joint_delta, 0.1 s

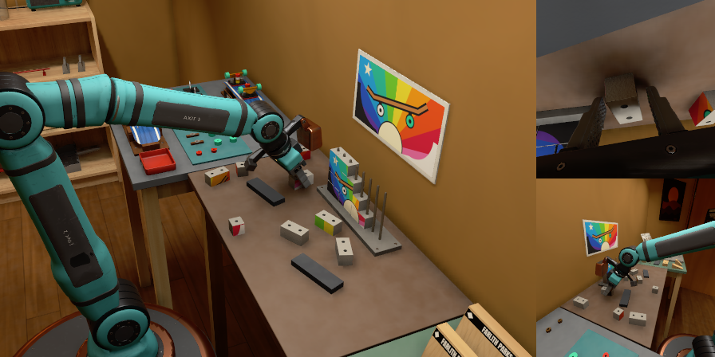R joints 5 -16 126 3 40 -6, 584 -34 22, 50 -1 -87, 1 100 0, 50. Camera -141 -1042 801, 45 72 -53, 85 -53 0

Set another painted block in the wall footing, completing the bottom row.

R501521470495572505500
